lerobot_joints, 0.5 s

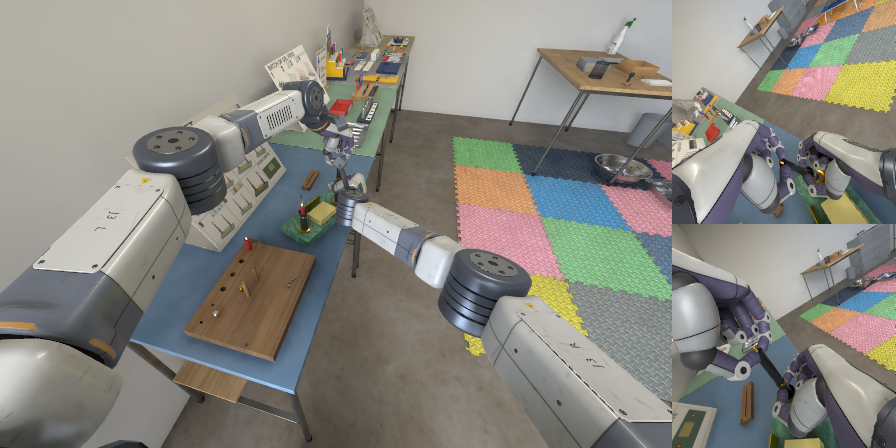R joints 69 -11 -86 35 0 -36 156, 799 153 871, 57 70 -44, 77 -64 0, 0, tips 18 35 107, 19 55 108, 7 45 62, -10 43 56, -22 42 51. L joints 92 14 -95 31 105 -54 -21, 795 147 940, 0 3 -100, -83 56 1, 1, tips 17 -34 106, 19 -57 108, 6 -44 65, -10 -41 58, -22 -40 52. Torso joints 632. Head 12 44. Camera 131 17 1348, 71 15 -69, 20 -98 0
{"right_j1.pos": 69.1, "right_j2.pos": -11.3, "right_j3.pos": -85.9, "right_j4.pos": 35.0, "right_j5.pos": -0.4, "right_j6.pos": -36.5, "right_j7.pos": 156.3, "right_grip.pos": 0, "right_thumb_x.pos": 18.2, "right_thumb_y.pos": 34.7, "right_thumb_z.pos": 106.6, "right_index_x.pos": 18.6, "right_index_y.pos": 55.3, "right_index_z.pos": 107.9, "right_middle_x.pos": 6.6, "right_middle_y.pos": 45.1, "right_middle_z.pos": 62.1, "right_ring_x.pos": -9.9, "right_ring_y.pos": 43.1, "right_ring_z.pos": 55.8, "right_little_x.pos": -21.9, "right_little_y.pos": 42.0, "right_little_z.pos": 51.1, "left_j1.pos": 91.5, "left_j2.pos": 14.0, "left_j3.pos": -94.5, "left_j4.pos": 31.2, "left_j5.pos": 105.2, "left_j6.pos": -54.2, "left_j7.pos": -20.7, "left_grip.pos": 1, "left_thumb_x.pos": 17.4, "left_thumb_y.pos": -34.1, "left_thumb_z.pos": 106.1, "left_index_x.pos": 19.3, "left_index_y.pos": -57.1, "left_index_z.pos": 107.8, "left_middle_x.pos": 6.2, "left_middle_y.pos": -43.8, "left_middle_z.pos": 64.6, "left_ring_x.pos": -9.9, "left_ring_y.pos": -40.5, "left_ring_z.pos": 57.7, "left_little_x.pos": -21.8, "left_little_y.pos": -40.3, "left_little_z.pos": 52.3, "t1.pos": 631.9, "pan.pos": 11.8, "tilt.pos": 43.7}

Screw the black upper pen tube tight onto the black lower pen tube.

{"right_j1.pos": 69.1, "right_j2.pos": -11.1, "right_j3.pos": -85.9, "right_j4.pos": 35.4, "right_j5.pos": -0.1, "right_j6.pos": -36.5, "right_j7.pos": 156.2, "right_grip.pos": 0, "right_thumb_x.pos": 20.0, "right_thumb_y.pos": 50.8, "right_thumb_z.pos": 98.6, "right_index_x.pos": 22.5, "right_index_y.pos": 39.6, "right_index_z.pos": 95.8, "right_middle_x.pos": 6.6, "right_middle_y.pos": 44.3, "right_middle_z.pos": 62.9, "right_ring_x.pos": -10.0, "right_ring_y.pos": 43.4, "right_ring_z.pos": 55.5, "right_little_x.pos": -21.2, "right_little_y.pos": 41.3, "right_little_z.pos": 51.2, "left_j1.pos": 94.4, "left_j2.pos": 16.3, "left_j3.pos": -102.0, "left_j4.pos": 41.0, "left_j5.pos": 95.7, "left_j6.pos": -50.1, "left_j7.pos": 6.8, "left_grip.pos": 9, "left_thumb_x.pos": 17.6, "left_thumb_y.pos": -29.0, "left_thumb_z.pos": 107.0, "left_index_x.pos": 19.2, "left_index_y.pos": -63.7, "left_index_z.pos": 107.8, "left_middle_x.pos": 6.2, "left_middle_y.pos": -43.8, "left_middle_z.pos": 66.3, "left_ring_x.pos": -9.9, "left_ring_y.pos": -40.4, "left_ring_z.pos": 59.0, "left_little_x.pos": -20.9, "left_little_y.pos": -39.5, "left_little_z.pos": 54.3, "t1.pos": 631.9, "pan.pos": 11.8, "tilt.pos": 43.7}
